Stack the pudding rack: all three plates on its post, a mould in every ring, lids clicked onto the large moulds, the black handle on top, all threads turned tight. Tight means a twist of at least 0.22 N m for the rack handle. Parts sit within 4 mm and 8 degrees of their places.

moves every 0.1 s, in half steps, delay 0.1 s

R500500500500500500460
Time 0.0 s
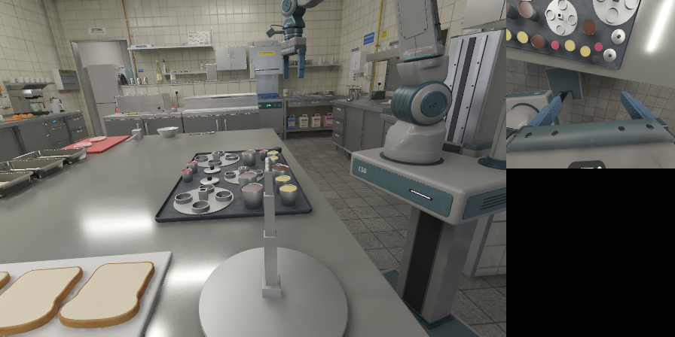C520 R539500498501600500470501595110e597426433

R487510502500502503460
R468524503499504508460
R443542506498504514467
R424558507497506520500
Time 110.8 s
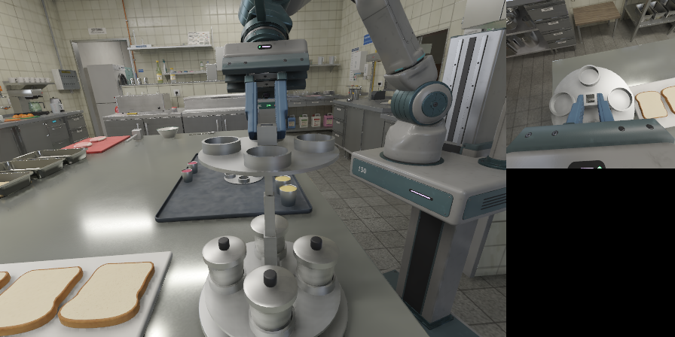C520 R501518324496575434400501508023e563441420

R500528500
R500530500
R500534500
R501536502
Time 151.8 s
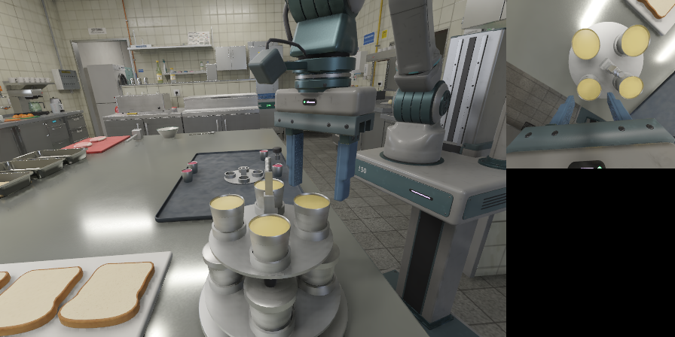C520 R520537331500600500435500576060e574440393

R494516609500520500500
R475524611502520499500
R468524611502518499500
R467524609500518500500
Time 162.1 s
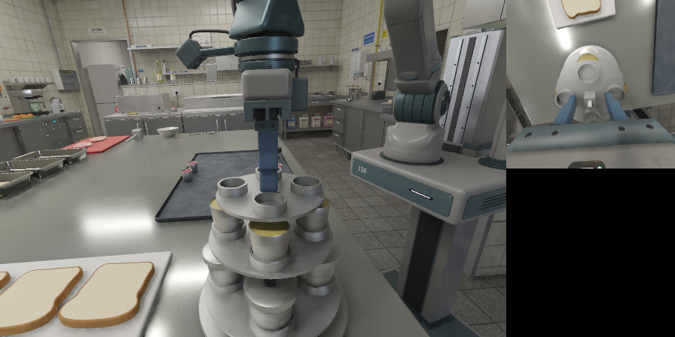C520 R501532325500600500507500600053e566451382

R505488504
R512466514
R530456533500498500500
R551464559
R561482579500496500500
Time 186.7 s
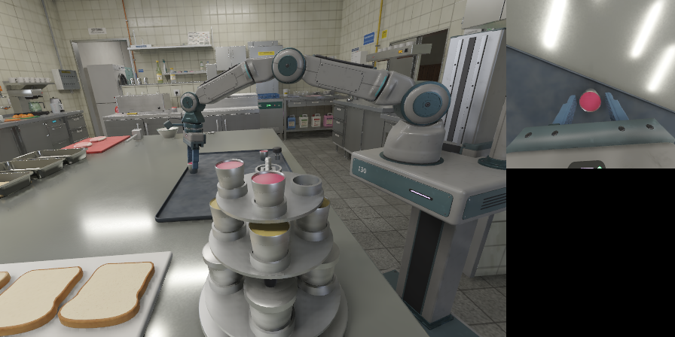C520 R441574471489599494453500588053e528491452

hold
R500500500500500500460
R500500500500500500460
R500500500500500500463
hold
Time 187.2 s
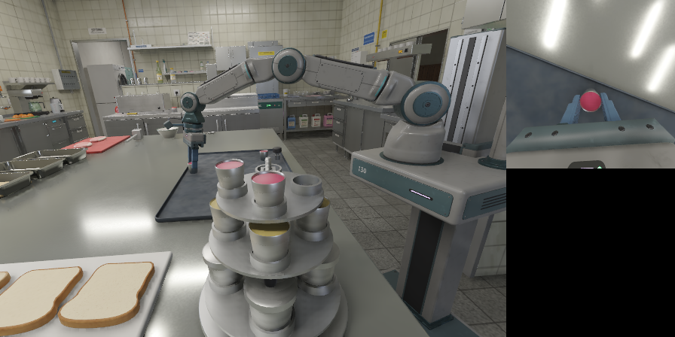C520 R441574471489599494453500588036e528491452

R501488494
R505466487
R514448468
R527444444
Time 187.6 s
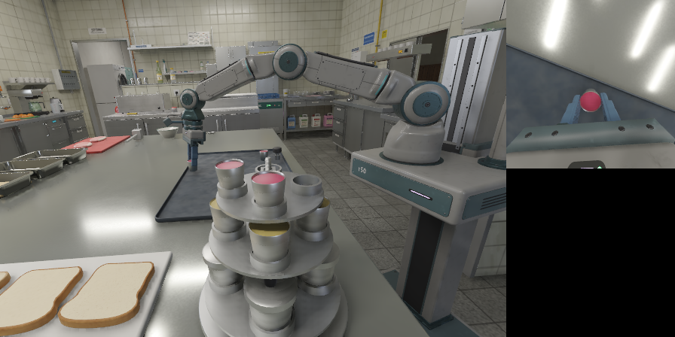C520 R442569468488599494453500588036e530485450

R536450423500498500500
R541456410500496500500
R545462407
R545464404499496498500
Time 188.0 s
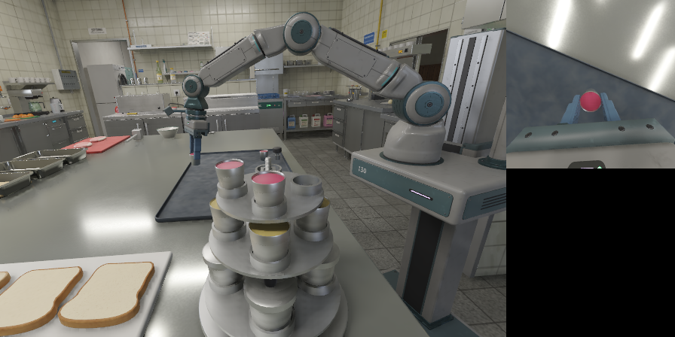C520 R449560453488599494452500588036e535471443

R545464404
R544464406500498500500e538444446
R545464407500498500500
R544464406500496500500
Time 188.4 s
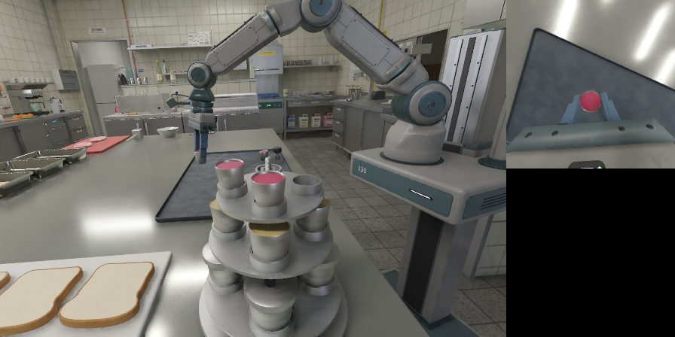C520 R458553433488599494450500587036e543458433

R544464406
R544464406499496498500
R545464404
R544466406
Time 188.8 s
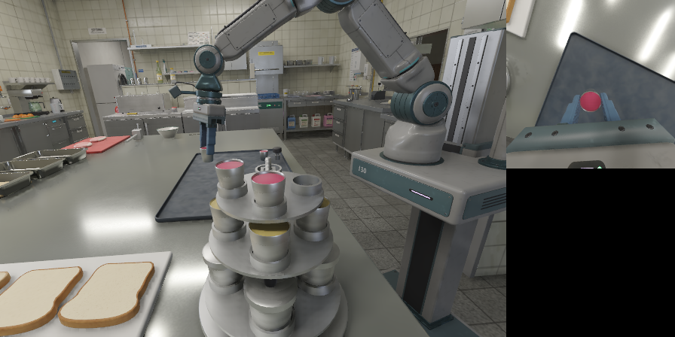C520 R468544411488599493448500585036e554447421

R544466406500498500500
R544464406500496500500
R544464406
R545466404499496498500
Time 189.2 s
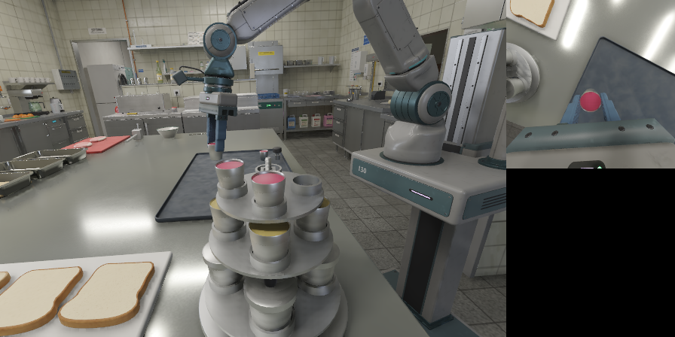C520 R477537391488599493447500585036e562442414

R544466406
R545464407
R545464407500498500500
R544464406500496500500
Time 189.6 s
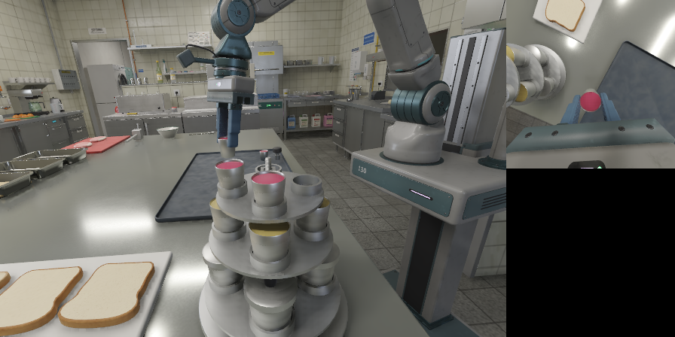C520 R486530371489599493445500584036e568439407

R544464406
R544464406497496500500
R544466406
R545468407500496500500
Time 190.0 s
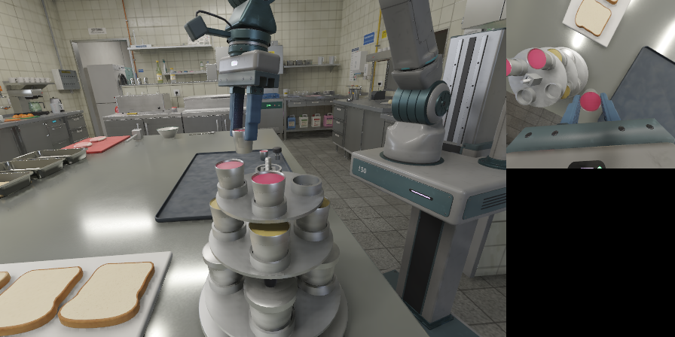C520 R494523354489599492443501582036e572438403

R540482418
R531504436
R518516460
R507512483
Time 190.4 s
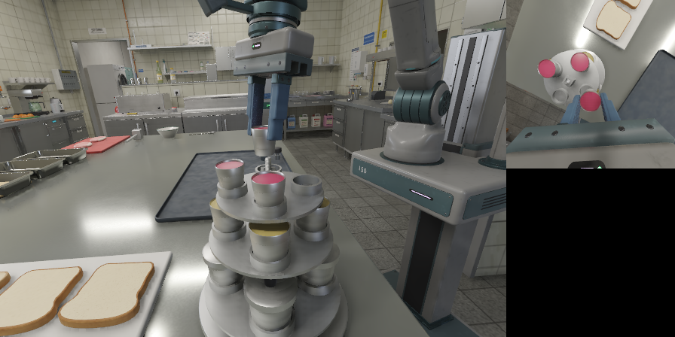C520 R502522337489599492442500582036e574439395

R502502496
hold
hold
hold
hold
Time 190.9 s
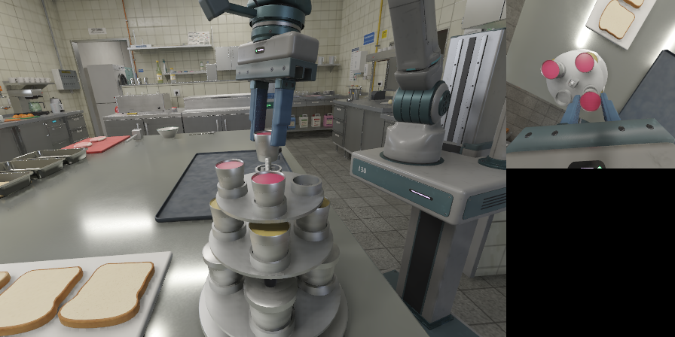C520 R502522337489599492442500582036e574439395

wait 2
R500508503
R501518502
R501524502
R500524500
R500522500
